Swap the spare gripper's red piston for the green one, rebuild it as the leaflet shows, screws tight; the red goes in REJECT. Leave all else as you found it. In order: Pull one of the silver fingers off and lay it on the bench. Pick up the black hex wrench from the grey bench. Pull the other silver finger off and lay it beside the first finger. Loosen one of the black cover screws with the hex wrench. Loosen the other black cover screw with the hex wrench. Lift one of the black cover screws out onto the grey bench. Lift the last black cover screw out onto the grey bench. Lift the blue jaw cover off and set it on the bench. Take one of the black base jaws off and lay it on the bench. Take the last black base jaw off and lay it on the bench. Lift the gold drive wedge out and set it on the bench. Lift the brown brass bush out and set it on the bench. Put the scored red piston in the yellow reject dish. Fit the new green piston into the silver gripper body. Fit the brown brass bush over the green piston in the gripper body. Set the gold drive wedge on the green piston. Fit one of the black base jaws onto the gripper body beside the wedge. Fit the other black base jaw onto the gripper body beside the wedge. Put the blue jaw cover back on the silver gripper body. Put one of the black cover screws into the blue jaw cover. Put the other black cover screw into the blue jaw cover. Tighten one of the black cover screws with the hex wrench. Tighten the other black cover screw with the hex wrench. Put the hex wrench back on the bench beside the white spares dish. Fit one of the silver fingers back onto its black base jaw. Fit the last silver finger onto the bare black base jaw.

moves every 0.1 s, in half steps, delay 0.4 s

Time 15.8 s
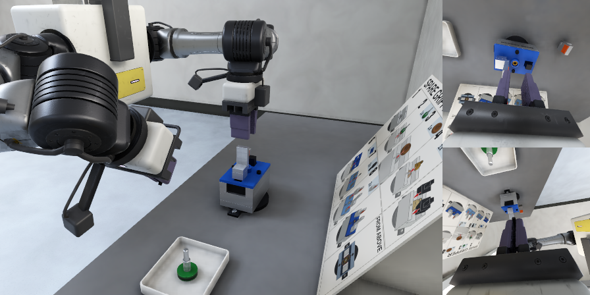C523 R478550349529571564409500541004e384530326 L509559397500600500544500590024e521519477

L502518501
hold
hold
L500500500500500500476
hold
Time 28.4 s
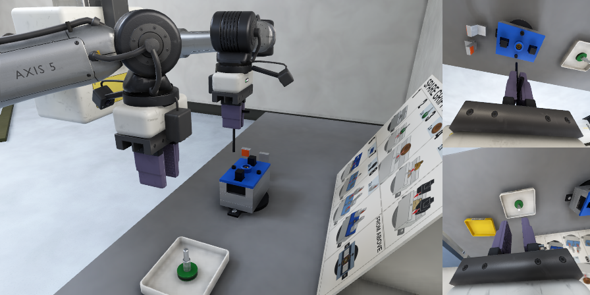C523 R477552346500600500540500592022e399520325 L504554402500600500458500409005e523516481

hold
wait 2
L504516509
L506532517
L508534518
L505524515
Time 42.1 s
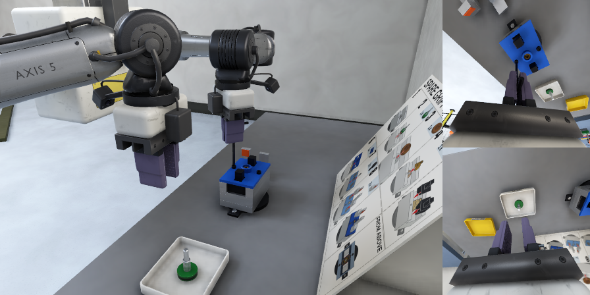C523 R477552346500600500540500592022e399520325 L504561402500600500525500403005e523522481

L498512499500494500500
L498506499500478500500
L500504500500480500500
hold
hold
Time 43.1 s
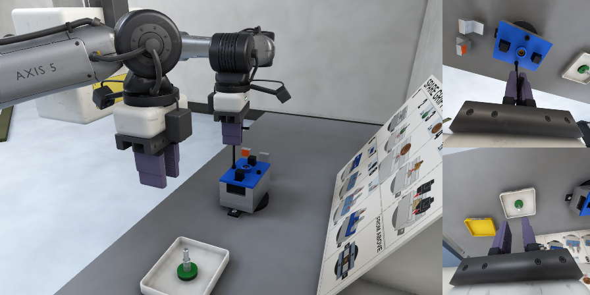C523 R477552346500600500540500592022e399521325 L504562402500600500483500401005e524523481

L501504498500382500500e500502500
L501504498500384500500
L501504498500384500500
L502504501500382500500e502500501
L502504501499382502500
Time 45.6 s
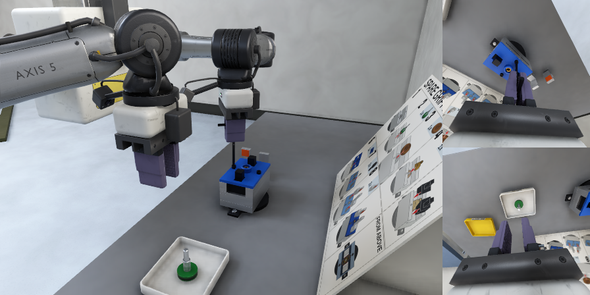C523 R477552346500600500540500592022e399521325 L505560402500600500496500600005e524523481

L498500499500616500500
L498500499500616500500
L498500499500616500500e500496496
L498500499500618500500
L497500501500616500500
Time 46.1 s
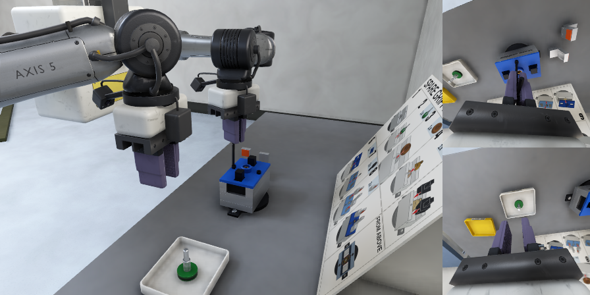C523 R477552346500600500540500592022e399520325 L505561402500600500590500545005e523523481

L497500501500618500500
L499500502500618500500e502496501
L499500502500618500500
L499500502500616500500
L499500502500616500500
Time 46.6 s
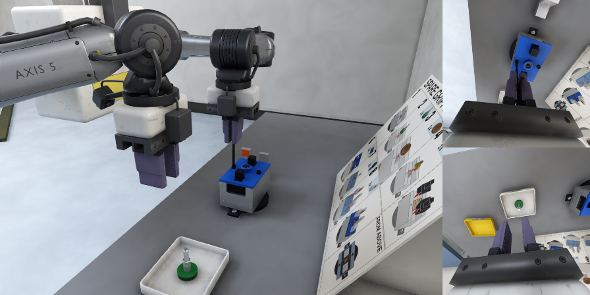C523 R477552346500600500540500592022e399520325 L504561402500600500584500445005e523523481

Re500502500 L499500502498618499500e501496503
L501502503498610499500
L501508503500572500500
L500512500500530500500
L500510500500496500500
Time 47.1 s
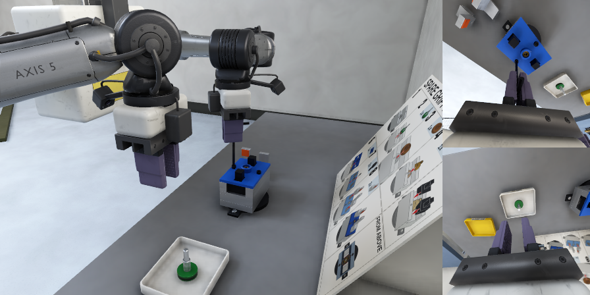C523 R476552346500600500540500592022e399520325 L504561402500600500494500400005e523523481

L498506499500478500500
L500504500500480500500
hold
hold
L498504499500452500500
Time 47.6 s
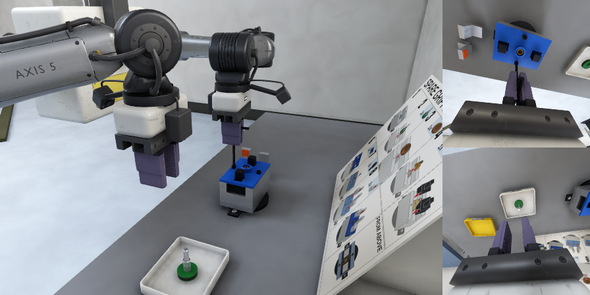C523 R477552346500600500540500592022e399520325 L504562402500600500467500406005e524523481

L499504497500406500500e499498497
L499504497500386500500
L501504498500384500500
L501504498500382500500
L501504498500382500500
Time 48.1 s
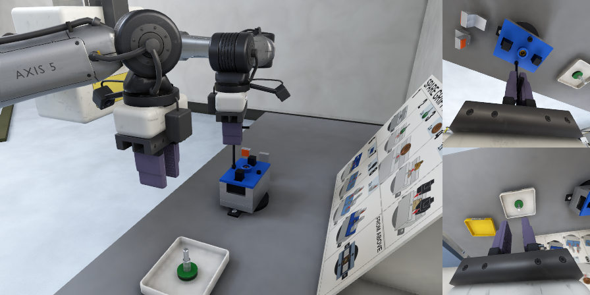C523 R477552346500600500540500592022e399520325 L504562402500600500494500400005e523524481

L501504498500382500500e500498500
L501504498500382500500
L502504501500384500500
L502504501500384500500
L502504501499382502500
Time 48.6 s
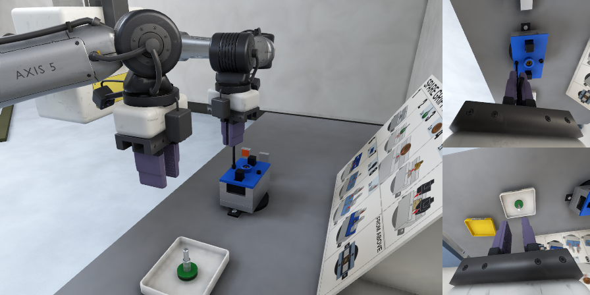C523 R477552346500600500540500592022e399520325 L504562402500600500582500443005e523524480

L502504501500382500500e501504503
L502504501500382500500
L501504503500382500500
Re500500500 L501504503500382500500e502502504
L501504503500384500500
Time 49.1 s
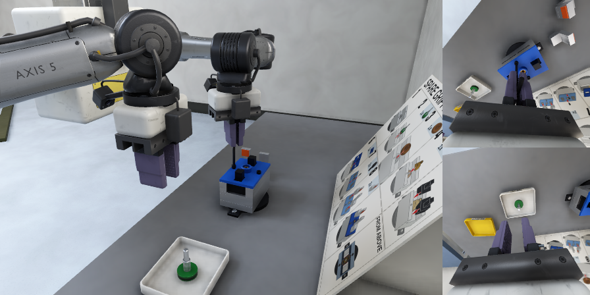C523 R477552346500600500540500592022e399520325 L505562402500600500587500550005e523525481

L499504502500384500500
L498504503498382499500
L498504503498384499500e502500504
L498502503499392502500
L499496502499436502500
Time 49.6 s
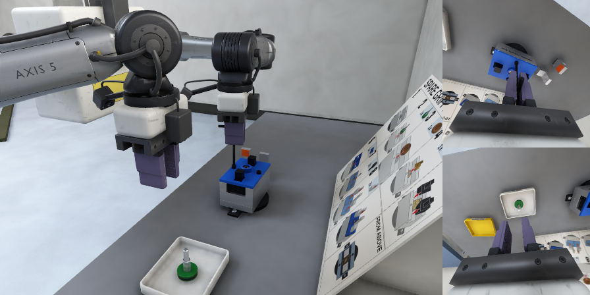C523 R477552346500600500540500592022e399520325 L505562402500600500511500599005e523525481

L498488499500488500500
L498488499500548500500
L501494498500592500500
L501500498500614500500
L499500497500616500500
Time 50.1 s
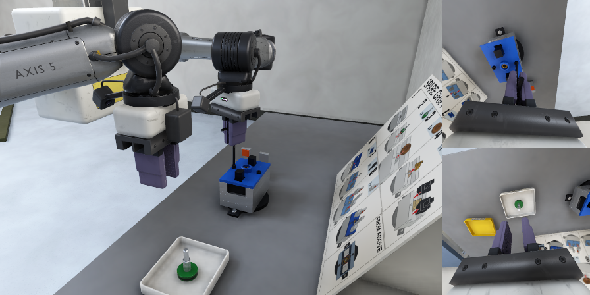C523 R477552346500600500540500592022e399520325 L505561403500600500438500579005e524525481

L499500497500616500500e499490497
L499500497500618500500
L501500498500618500500
L498502499500616500500
L498500499501618498500
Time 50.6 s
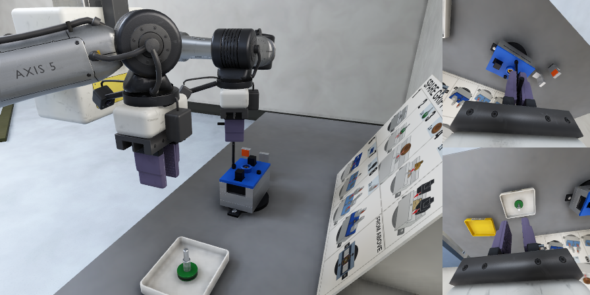C523 R477552346500600500540500592022e399520325 L505560402500600500516500599005e523525481

L497500498501618498500
L498500499500618500500e501492498
L498500499500616500500
L499500502500616500500
L497500501500618500500
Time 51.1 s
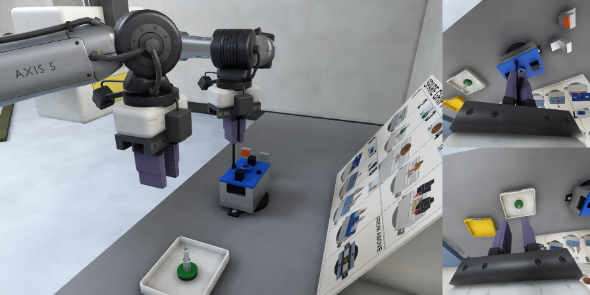C523 R476552346500600500540500592022e399520325 L504560402500600500597500525005e523524480

L499500502500618500500
L499500502500616500500e501496498
L498500503500616500500
L498500503500618500500
L499500502500618500500
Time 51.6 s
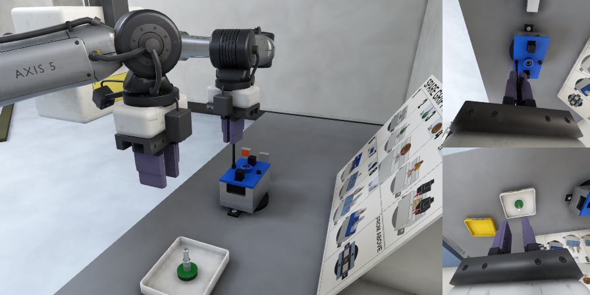C523 R476552346500600500540500592022e399520325 L504561402500600500577500436005e523524481

L502500501500610500500e502496501
L500506500500572500500
L500512500
L500512500500494500500
L500506500500478500500
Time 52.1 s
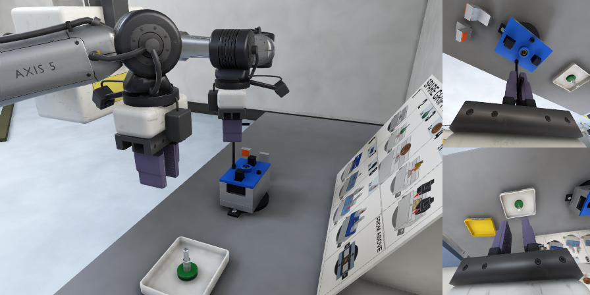C523 R476552346500600500540500592022e399520325 L504561402499600500475500403005e523523481

L500504500500482500500
hold
hold
L498504499500452500500
L499504497500406500500
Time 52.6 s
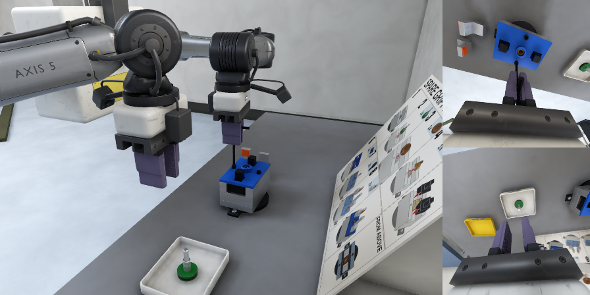C523 R477552346500600500540500592022e399520325 L504562402500600500472500404005e523524481

L499504497500384500500e500498500
L499504497500384500500
L501504498500382500500
L501504498500382500500
L501504498500382500500
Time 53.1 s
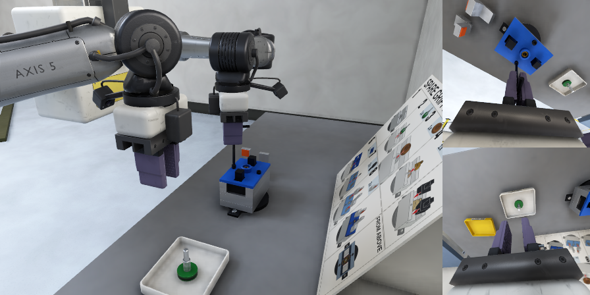C523 R477552346500600500540500592022e399520325 L504562402500600500523500403005e523524481

L501504498500382500500
L502504501500382500500e500502500
Re500500500 L502504501500382500500
L502504501500382500500e501502503
Re500506500 L502504501500384500500
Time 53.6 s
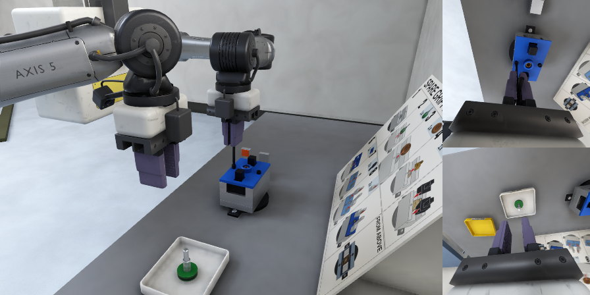C523 R477552346500600500540500592022e399520325 L504562401500600500595500470005e523525480

L501504503500384500500e502498504
L501504503499384502500
L501504503500384500500
L499504502500384500500
L499504502500384500500
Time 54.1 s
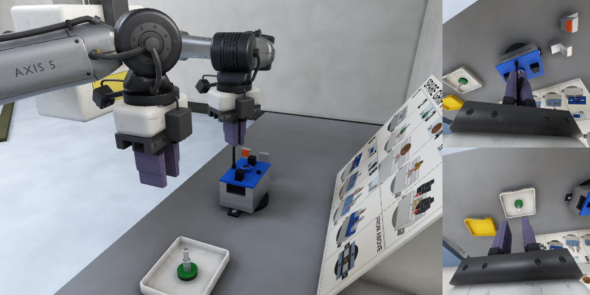C523 R477552346500600500540500592022e399521325 L505562402500600500574500567005e523525481

L498504503500384500500
L498504503500384500500
L498502503500392500500e501502503
L499496502500436500500
L498490499500490500500
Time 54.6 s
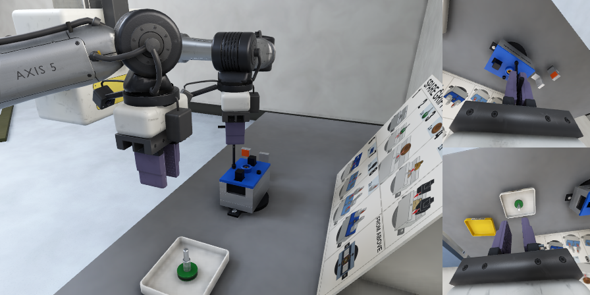C523 R477552346500600500540500592022e399521325 L505562402500600500480500598005e523527481

L498488499500550500500
L501492498500592500500
L501498498500614500500
L501500498500616500500
L499500497500616500500e499492497
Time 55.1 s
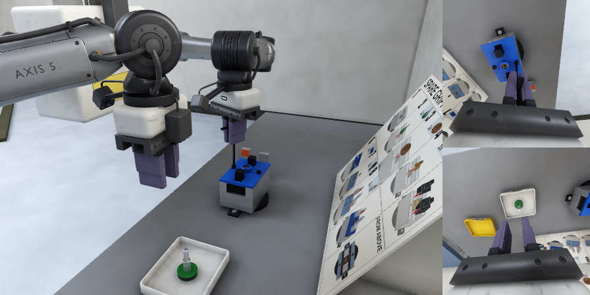C523 R477552346500600500540500592022e399520325 L505560402500600500448500585005e523526481

L499500497502616501500
L499500497502618501500
L499500497500618500500
L498500499500616500500e500496500
L497500501500616500500
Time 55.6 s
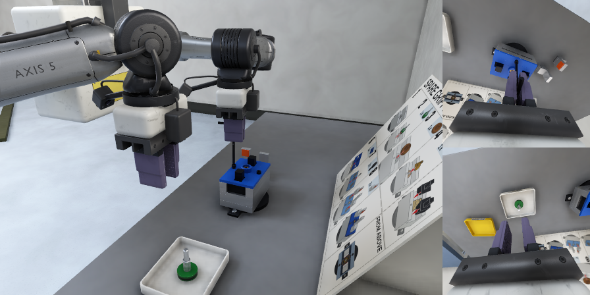C523 R477552346500600500540500592022e399520325 L505560402500600500546500589005e523525481

L498500499500618500500
L498500499500618500500e500496500
L497500501500618500500
L497500501500616500500
L499500502500616500500
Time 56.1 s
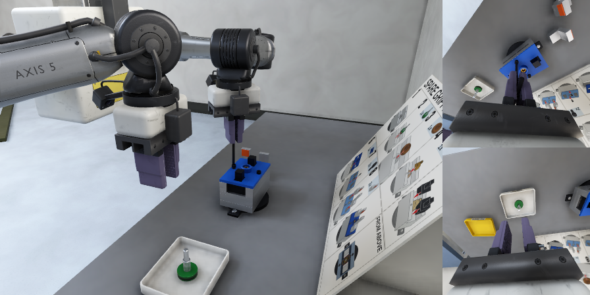C523 R477552346500600500540500592022e399520325 L504560402500600500599500515005e523524480

L499500502500618500500e502492504
L499500502500618500500
L499500502500618500500
L499500502500616500500
L499502502500610500500
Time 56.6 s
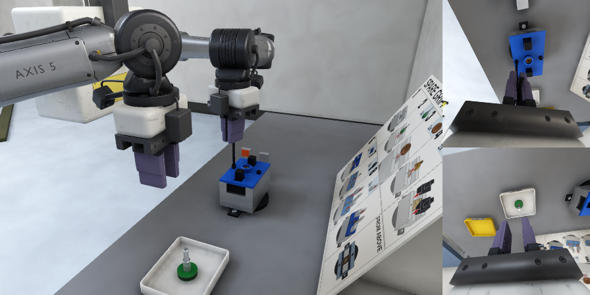C523 R476552346500600500540500592022e399520325 L504560402500600500554500416005e523524481

L501508503500572500500
L501512503500530500500
L500510500500494500500
L498506499500478500500
L498504499500480500500
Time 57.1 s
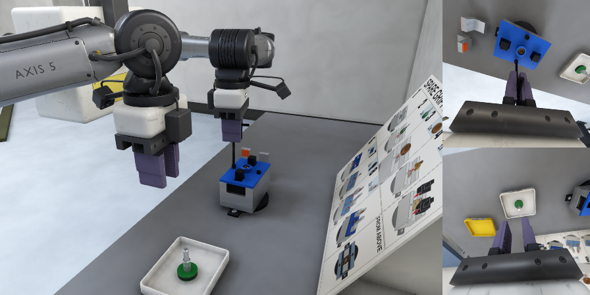C523 R477552346500600500540500592022e399520325 L504561402500600500468500405005e523524481

hold
hold
L498504499500454500500e500496500
L499504497500408500500
L499504497500384500500
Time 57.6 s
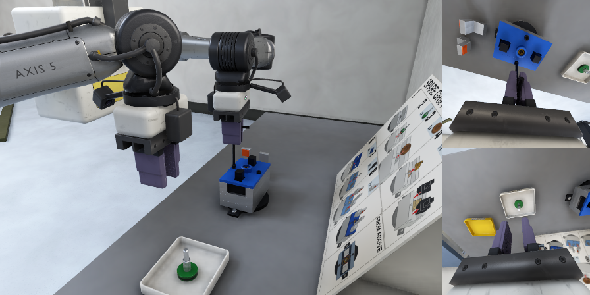C523 R477552346500600500540500592022e399520325 L504562402500600500473500404005e523525481

L501504498500384500500
L501504498500382500500e500500500
L501504498499382502500
L501504498500382500500
L501504498500382500500
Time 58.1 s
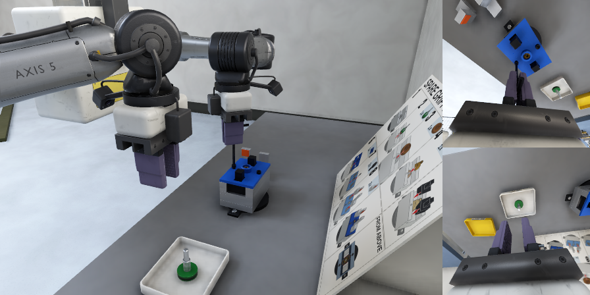C523 R477552346500600500540500592022e399520325 L504562402500600500543500410005e523525481

L503504499500382500500
L502504501500382500500e501504503
L502504501500382500500
L502504501500384500500
L502504501500384500500e501506503
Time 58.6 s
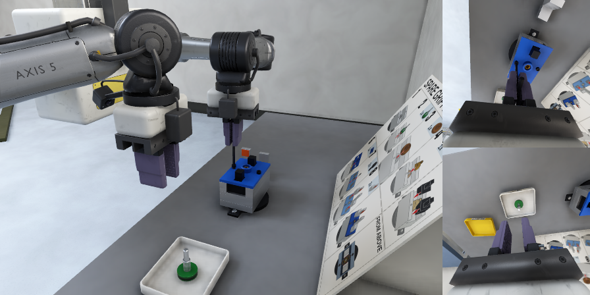C523 R477552346500600500540500592022e399520325 L504562401500600500600500491005e523526480

L501504503500384500500
L501504503499382502500
L501504503500384500500e501506503
L499504502500382500500
L498504503500384500500
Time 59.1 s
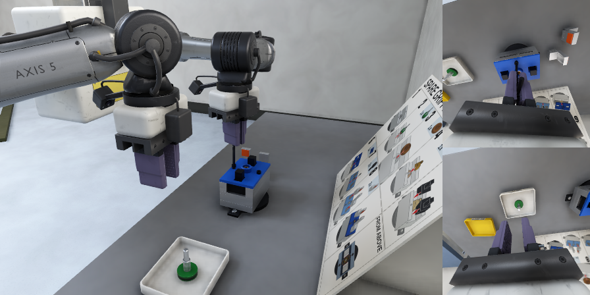C523 R477552346500600500540500592022e399520325 L505562402500600500567499574005e523526480

L498504503500384500500e502504504
L498502503500392500500
L497496501500436500500
L497488501500490500500
L498488499500550500500
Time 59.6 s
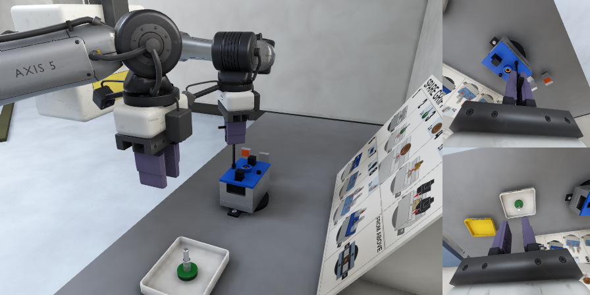C523 R477552346500600500540500592022e399520325 L505562402500600500460500592005e523528481

L501492498500592500500
L501498498500612500500
L501500498500616500500e499492497
L499500497500616500500
L499500497500618500500
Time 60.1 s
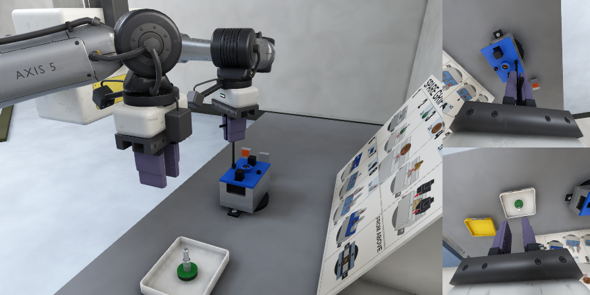C523 R477552346500600500540500592022e399521325 L505560402500600500456500590005e523527481

L499502497500618500500
L499500497500618500500
L498500499500618500500e499492497
L498500499500618500500
L498500499500616500500
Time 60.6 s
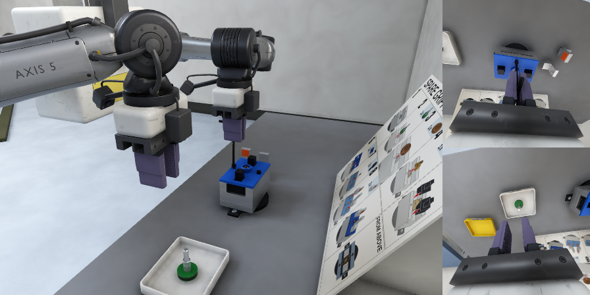C523 R477552346500600500540500592022e399520325 L505560402500600500564500577005e523526481

L497500501501616498500
L497500501501618498500
L499500502500618500500e502492501
L499500502502616501500
L499498502500616500500
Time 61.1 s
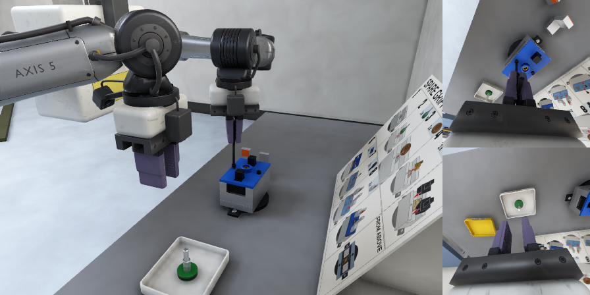C523 R477552346500600500540500592022e399520325 L504560401500600500599500484005e523525480

L497498501500616500500
L499502502500616500500
L501502503500618500500e502492504
L501502503500610500500
L499506502500572500500
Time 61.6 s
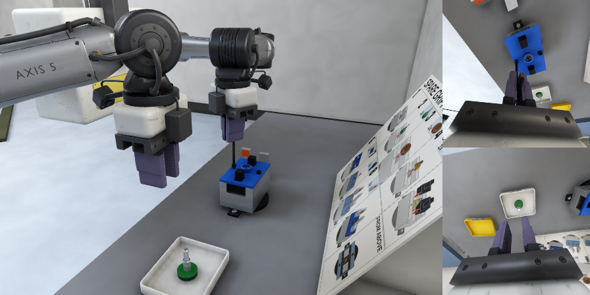C523 R477552346500600500540500592022e399520325 L504560402500600500535500407005e523524480

L499514502500530500500
L500510500500494500500
L500506500500478500500
L500504500500480500500
hold
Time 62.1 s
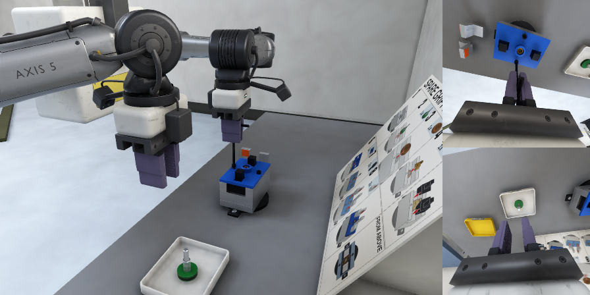C523 R477552346500600500540500592022e399520325 L504561402500600500463500407005e523524481

hold
L498504499500454500500
L499504497500408500500
L499504497500386500500
L501504498500382500500e499500497
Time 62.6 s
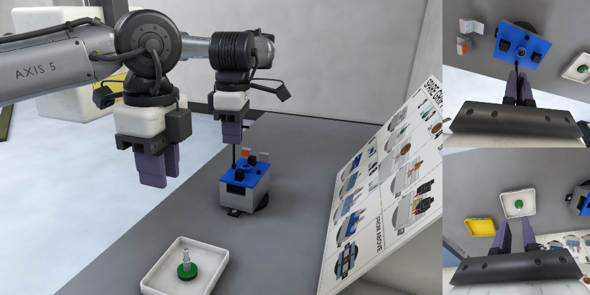C523 R477552346500600500540500592022e399520325 L504562402500600500473500404005e523524481

L501504498500382500500
L501504498500382500500
L501504498500382500500
L501504498500382500500
L502504501500382500500
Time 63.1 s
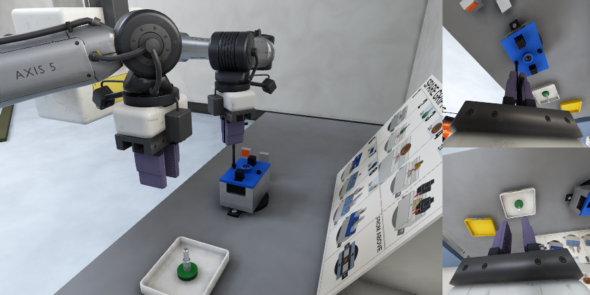C523 R477552346500600500540500592022e399520325 L504562402500600500552500415005e523525481

L502504501499382502500e501502503
Re500494500 L502504501499382502500
L502504501500382500500
L502504501500384500500
L501504503500384500500e501504503
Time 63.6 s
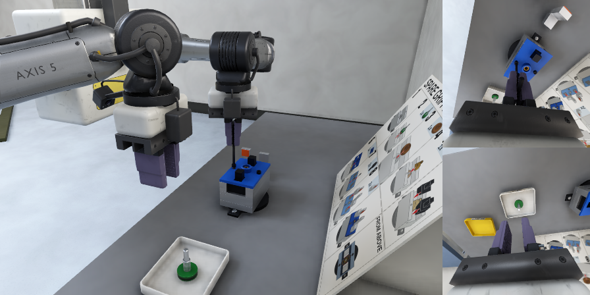C523 R477552346500600500540500592022e399521325 L504562401500600500600500501005e523526480

L501504503500384500500
L501504503500384500500
L499504502500384500500e500508500
L498504503500384500500
L498504503500384500500
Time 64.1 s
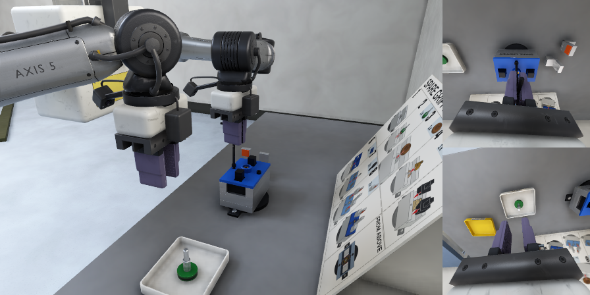C523 R477552346500600500540500592022e399519325 L505562402500600500541500591005e523527481

L498502503500392500500e501508503
L497496501500434500500
L498490499500490500500
L498488499500550500500
L501492498499592502500
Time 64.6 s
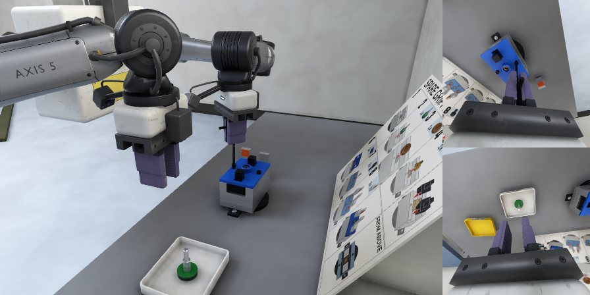C523 R477552346500600500540500592022e399520325 L505561402500600500444500583005e523529481

L501498498499612502500
L501500498500616500500e502486501
L499500497500616500500
L501498498500618500500
L499498497500616500500
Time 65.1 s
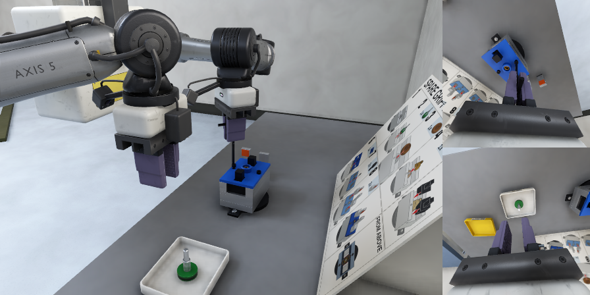C523 R476552346500600500540500592022e399520325 L505560402500600500475500597005e523528481

L499500497501616498500
L498502499500616500500e499490497
L498500499500618500500
L498500499500618500500
L497502501500616500500
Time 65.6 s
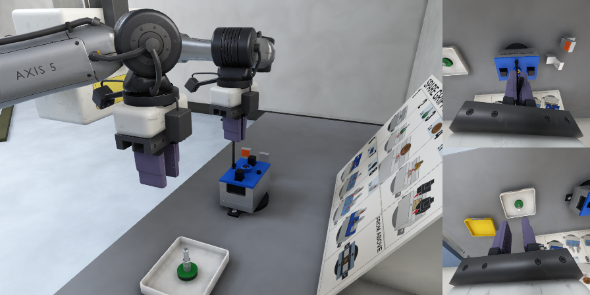C523 R477552346500600500540500592022e399521325 L505560402500600500578500562005e523526480

L497500501500616500500
L499500502500618500500
L499500502500618500500
L499500502500616500500e502488501
L499500502500616500500
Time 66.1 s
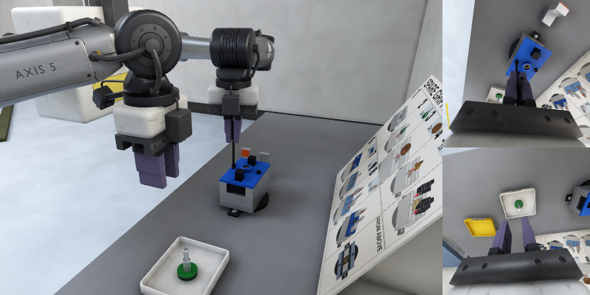C523 R476552346500600500540500592022e399520325 L504560401500600500597500474005e523525480

L499498502500616500500
L498500503500618500500
L499502502500612500500
L499508502500574500500
L500512500
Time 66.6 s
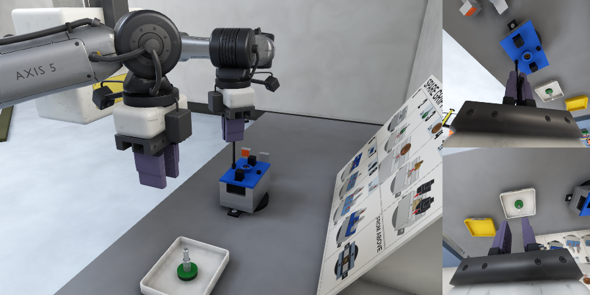C523 R477552346500600500540500592022e399521325 L504560402500600500516500401005e523524481

L500510500500494500500
L500506500500478500500
L500504500500480500500
hold
hold
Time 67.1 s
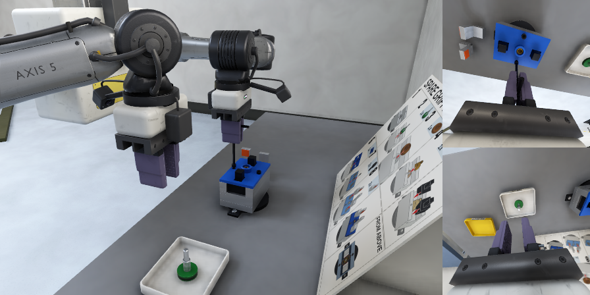C523 R477552346500600500540500592022e399521325 L504562402500600500465500406005e523525481

L498504499500454500500e500494500
L499504497500408500500
L499504497500384500500
L499504497500384500500
L501504498500382500500
